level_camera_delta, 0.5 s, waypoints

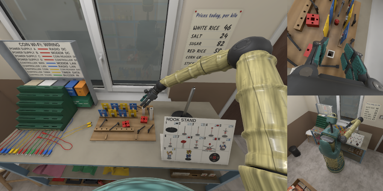R -2 625 665, -59 80 0, 0 1 100, 46. Base. Camera 773, 0 63 78, 100 0 0

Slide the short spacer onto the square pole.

R504587494500501499500 B500500500
